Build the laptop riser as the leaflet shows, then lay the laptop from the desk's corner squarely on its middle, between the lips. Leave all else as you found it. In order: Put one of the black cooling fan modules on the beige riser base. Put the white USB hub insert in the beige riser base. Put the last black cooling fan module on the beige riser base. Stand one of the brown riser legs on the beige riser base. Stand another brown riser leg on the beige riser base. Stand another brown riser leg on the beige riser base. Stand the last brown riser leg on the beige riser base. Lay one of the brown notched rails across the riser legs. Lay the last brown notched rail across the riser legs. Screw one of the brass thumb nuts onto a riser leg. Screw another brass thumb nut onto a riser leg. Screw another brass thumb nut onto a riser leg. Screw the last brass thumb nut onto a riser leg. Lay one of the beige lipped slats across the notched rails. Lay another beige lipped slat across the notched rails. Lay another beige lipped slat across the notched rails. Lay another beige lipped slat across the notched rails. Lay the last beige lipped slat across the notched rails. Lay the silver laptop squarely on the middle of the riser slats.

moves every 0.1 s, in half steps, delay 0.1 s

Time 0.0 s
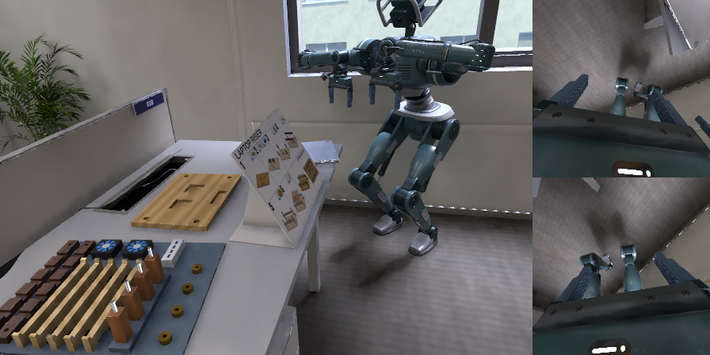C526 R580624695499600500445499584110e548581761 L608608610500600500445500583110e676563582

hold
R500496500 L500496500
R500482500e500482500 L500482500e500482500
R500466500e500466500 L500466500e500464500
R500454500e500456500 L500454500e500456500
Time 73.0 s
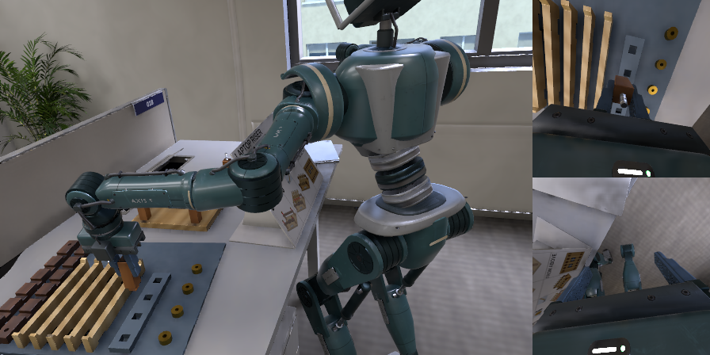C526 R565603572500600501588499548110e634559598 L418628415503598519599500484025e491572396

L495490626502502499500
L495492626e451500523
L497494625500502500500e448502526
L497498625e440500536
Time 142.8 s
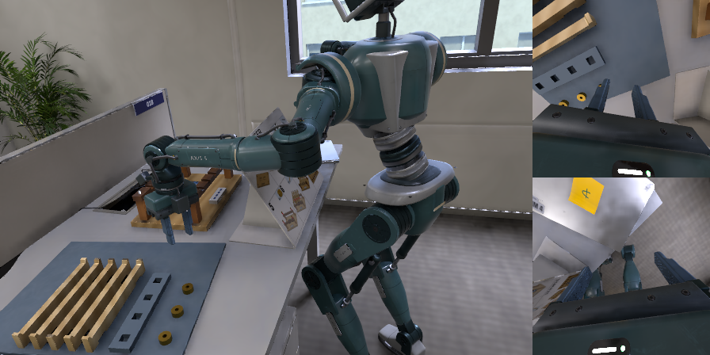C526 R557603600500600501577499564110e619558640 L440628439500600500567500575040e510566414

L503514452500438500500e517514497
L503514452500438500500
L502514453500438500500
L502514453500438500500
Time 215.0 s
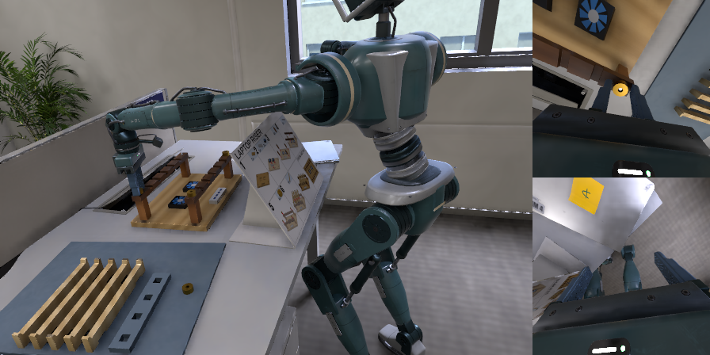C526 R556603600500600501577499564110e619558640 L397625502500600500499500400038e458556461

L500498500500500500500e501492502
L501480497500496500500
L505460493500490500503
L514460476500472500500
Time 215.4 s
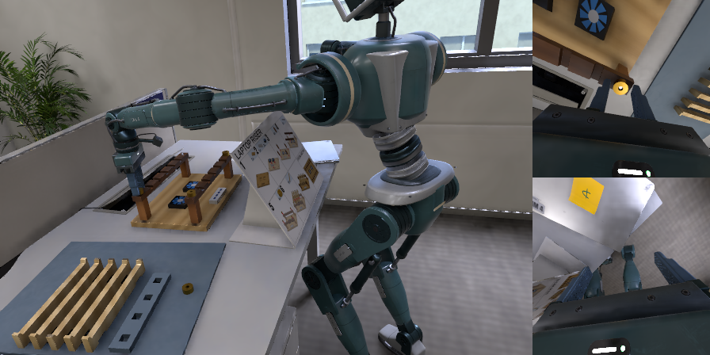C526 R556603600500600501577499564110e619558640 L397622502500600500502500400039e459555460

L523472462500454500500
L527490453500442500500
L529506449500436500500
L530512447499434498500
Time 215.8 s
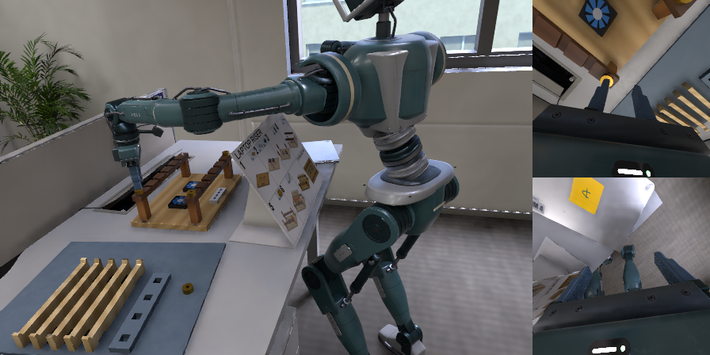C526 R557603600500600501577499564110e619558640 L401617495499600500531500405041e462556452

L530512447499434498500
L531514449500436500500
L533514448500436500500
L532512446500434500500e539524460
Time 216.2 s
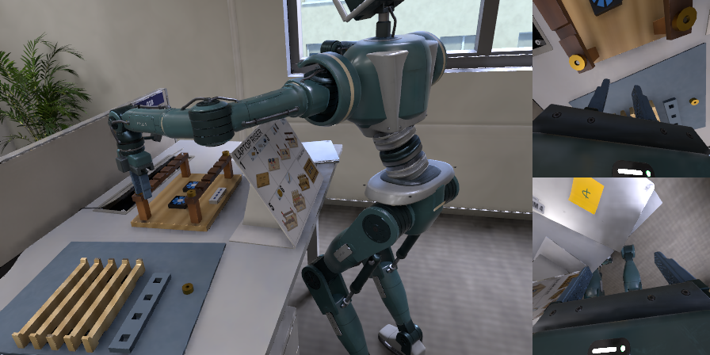C526 R556603600500600501577499564110e619558640 L409620482499600500577500436041e472560438

L530512447499434498500e538524461
L529514449499434498500e538522465
L530514447499434498500
L531514449500436500500
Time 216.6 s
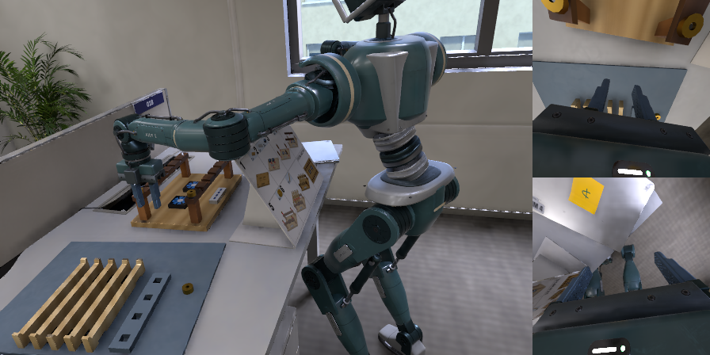C526 R557603600500600501577499564110e619558640 L415623470500600499598500481041e480565430

L533514448500436500500
L531514449500434500500e543520471
L530516447500434500500e541518475
L531516449500436500500e542516477
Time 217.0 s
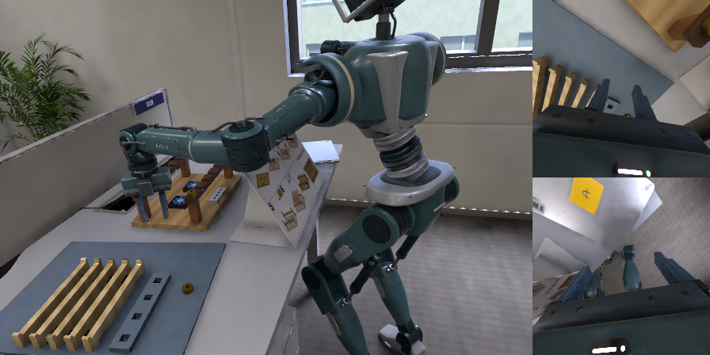C526 R556603600500600501577499564110e619558640 L422626458500600500595500531041e490569423

L531514449499436498500e543516478
L531514449500434500500e544518480
L530516447500434500500e547516481
L530516447500434500500e541512484
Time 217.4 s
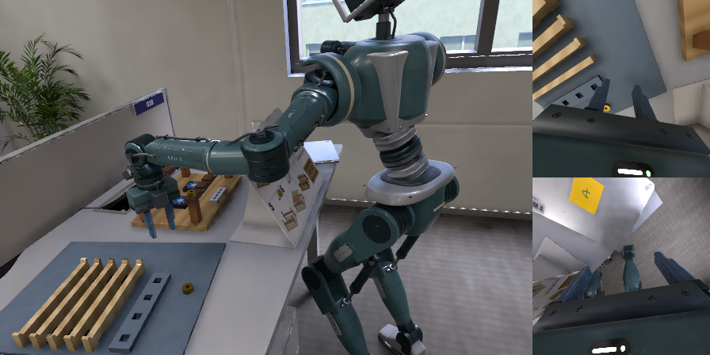C526 R556603600500600501577499564110e619558640 L429629447500600500569500573041e499572419

L531516449500436500500e542512486
L531516449499436498500e542514488
L531516449500434500500e538514490
L531516449500434500500e541514491
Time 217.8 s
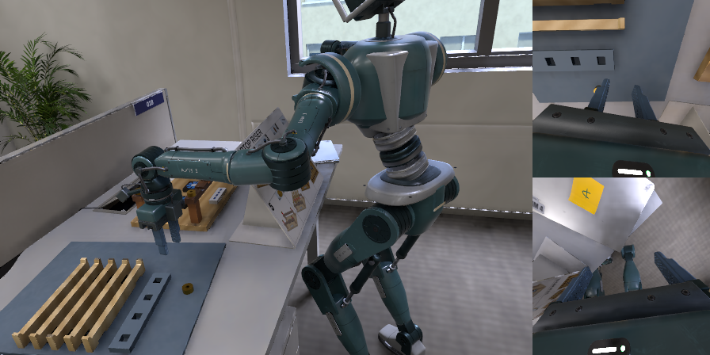C526 R556603600500600501577499564110e619558640 L435633435501600500526500597041e509575416

L531516449500436500500e539510492
L528514452500442500500e534512495
L524512457497450499500e530512497
L517510470499462498500
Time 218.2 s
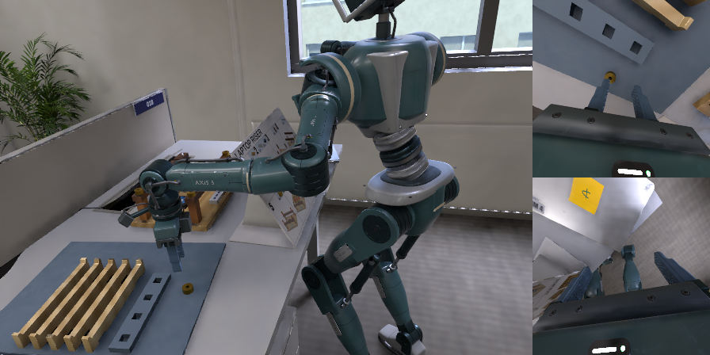C526 R557603600500600501577499564110e619558640 L441636425500600500484500599041e515577415

L513506482500474500500
L506502490
hold
L500502500500500500500
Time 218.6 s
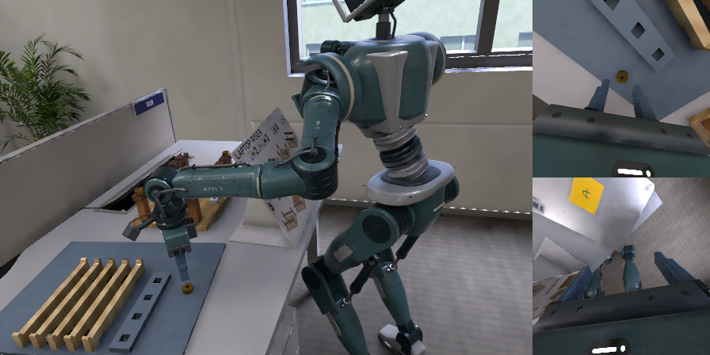C526 R557603600500600501577499564110e619558640 L444637420500600500464500593041e518579414

hold
hold
hold
hold
L498514501
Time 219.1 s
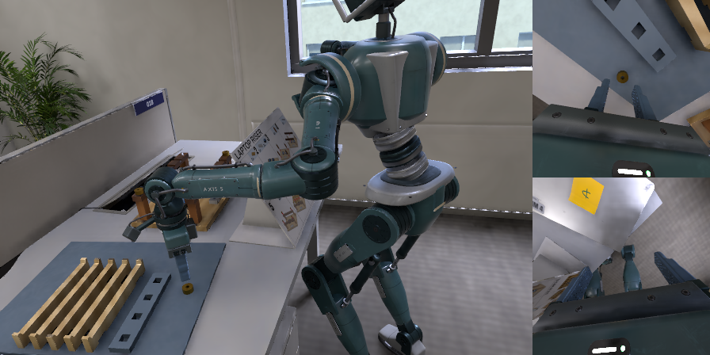C526 R556603600500600501577499564110e619558640 L444637421500600500464500593041e518579414

L499530503
L499542503
L501548502
L501542502
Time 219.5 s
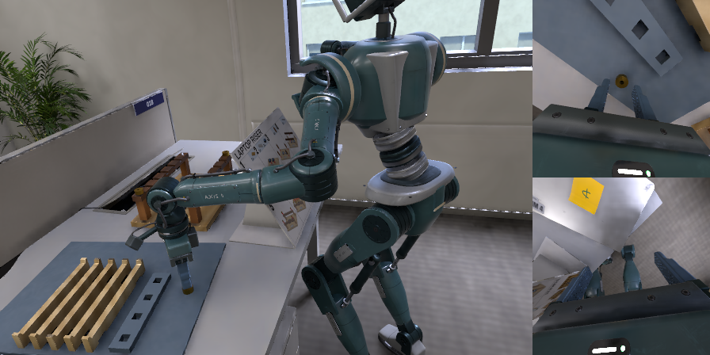C526 R556603600500600501577499564110e619558640 L444645421500600500464500593041e518580415

L501530502500500500475
L500516500
L500504500
hold
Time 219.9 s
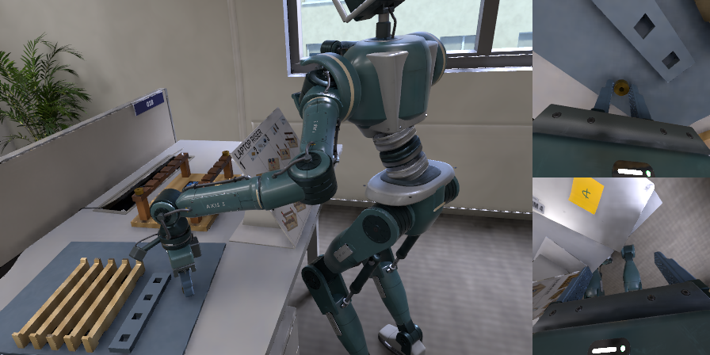C526 R556603600500600501577499564110e619558640 L444650421500600500464500593024e517582416

hold
hold
L500496500
L499480503e504502500
L498460508500498500490
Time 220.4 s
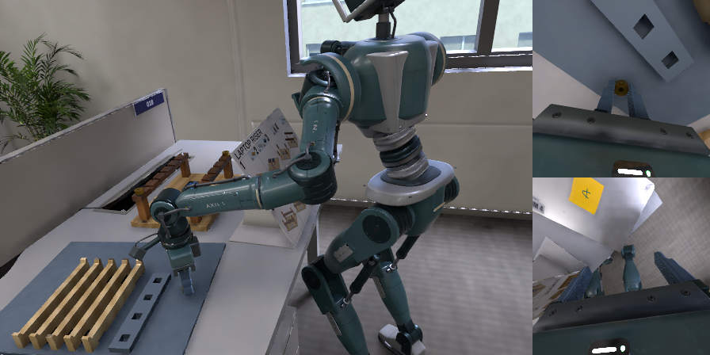C526 R556603600500600501577499564110e619558640 L444648421500600500464500593024e517582416

L493444529500494500500
L489436554500490500500
L484440582500484500500
L479448603500482500500e459498509
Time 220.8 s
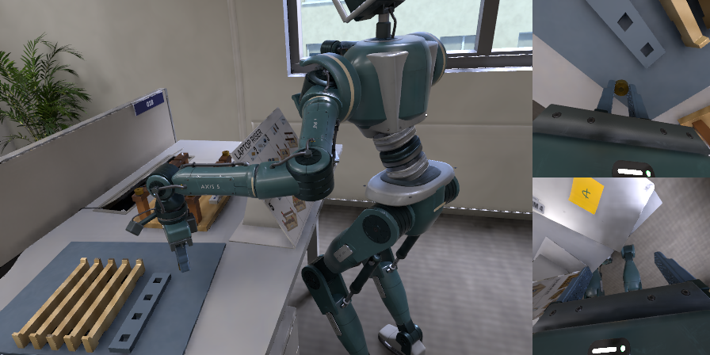C526 R557603600500600501577499564110e619558640 L442635433500600500457500590023e514579415

L477452611500480500500e444500515
L475452612502480499500e435492518
L477452611502480499500e430486523
L477452611500480500500e426482527
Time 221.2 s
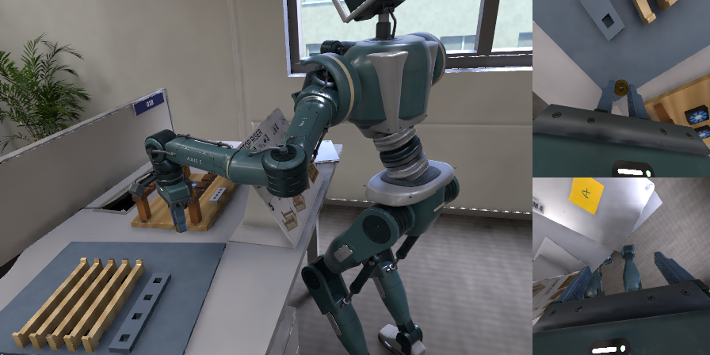C526 R556603600500600501577499564110e619558640 L437625457500600500444500583023e501577419

L475456612501478502500e421476535
L476460614503478501500
L476464617503480501500
L477474618500478500500
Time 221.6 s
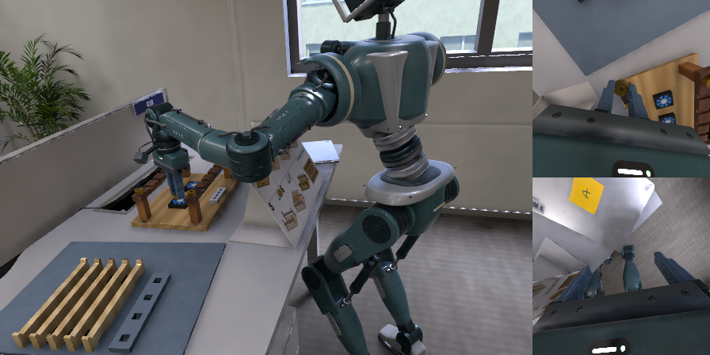C526 R556603600500600501577499564110e619558640 L432616483500600500431500573023e483570428

L475484619500478500500
L475492619501478502500
L475502619503478501500
L474508622503478501500
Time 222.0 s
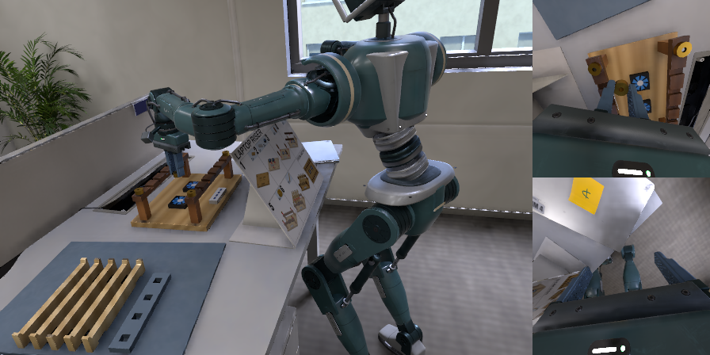C526 R556603600500600501577499564110e619558640 L427614506500600499421500562023e470560441

L474512622501478502500e446448605
L476512621501478502500
L473510620503478501500
L475512619502478499500
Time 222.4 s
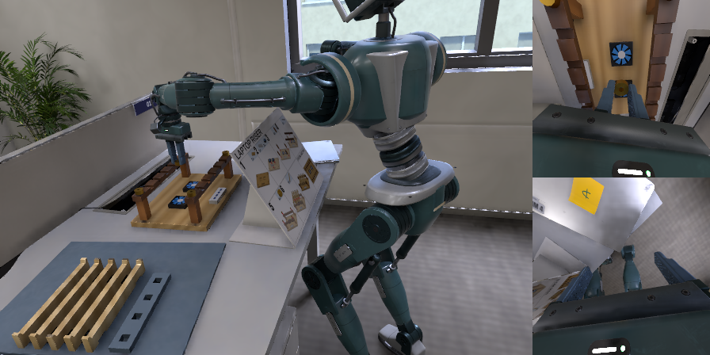C526 R557603600500600501577499564110e619558640 L422617536500600500411500546023e456548471

L475512619501478502500
L475512619501478502500e495502626
L477510607503480501500e503508620
L479508590503484501500e511514602
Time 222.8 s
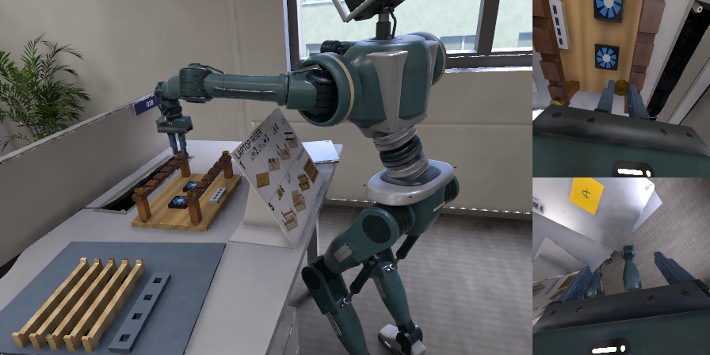C526 R557603600500600501577499564110e619558640 L417619558500600499405500533023e454548492

L484508566501488502500
L489506543501492502500
L493502520
hold
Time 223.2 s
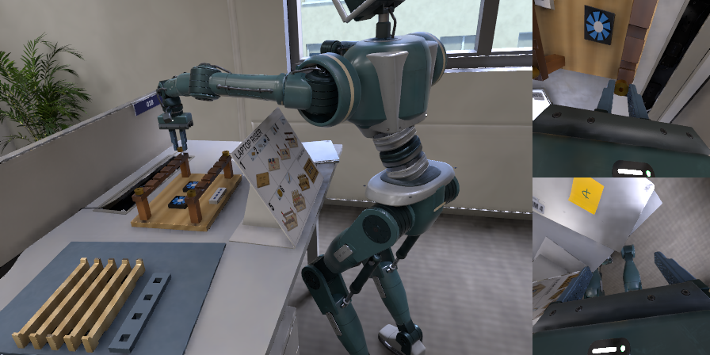C526 R556603600500600501577499564110e619558640 L414620572499600500403499525023e457551511

hold
hold
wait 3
L500504509500498500500
L500508516
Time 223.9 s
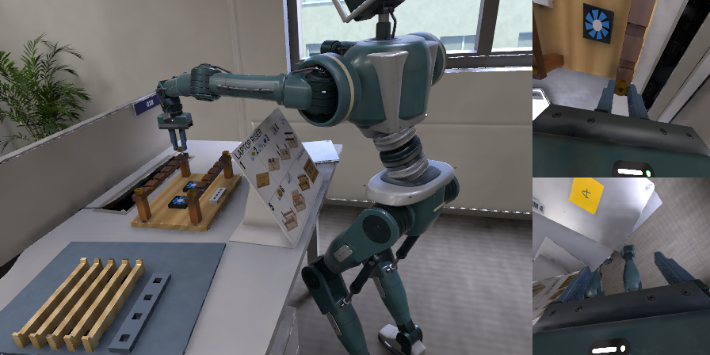C526 R556603600500600501577499564110e619558640 L414620572499600500403499525023e457552512

L500510516499498498500
L499508510
L498508505
L498508501
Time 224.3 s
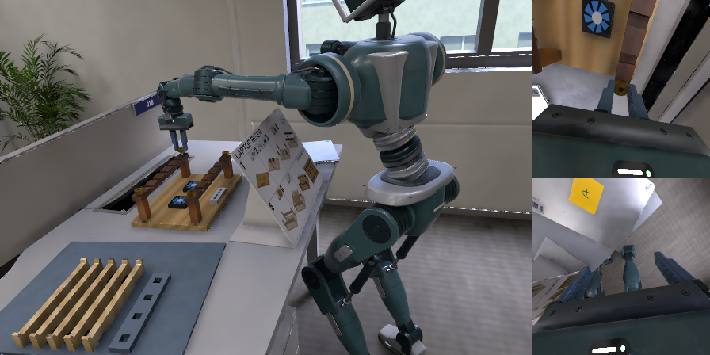C526 R556603600500600501577499564110e619558640 L414622574500600500403500523023e458553516

L500510500
L500508500501508502500
L500506500501548502500
L500502500500590500500
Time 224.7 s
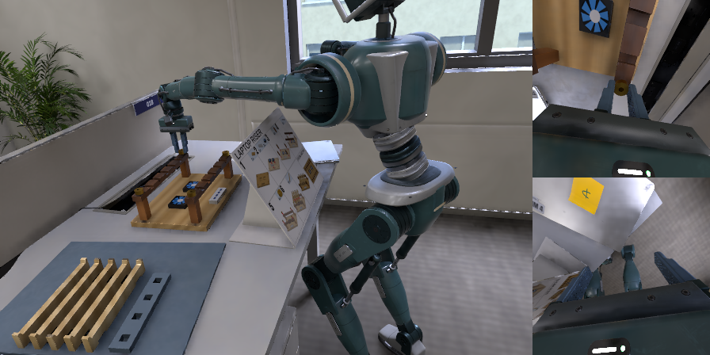C526 R557603600500600501577499564110e619558640 L414624575500600500405500531023e458555515

L498502501500610500500e501504502
L497502499500614500500
L500502500501614502500
L500502500501614502500e498500497
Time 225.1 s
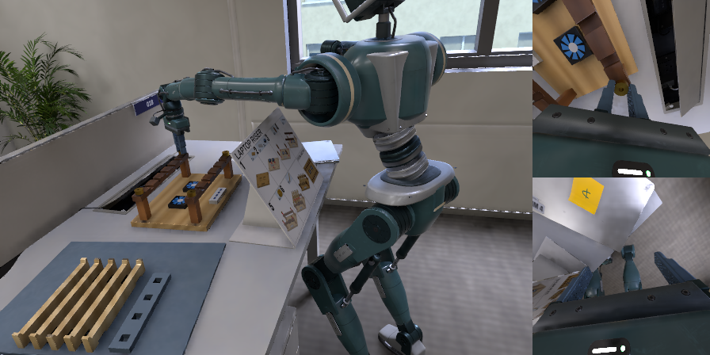C526 R557603600500600501577499564110e619558640 L414624575500600500457500591023e458556515

L498502501500614500500
L498502501500614500500
L500502500501614502500
L500502500501614502500e497500499
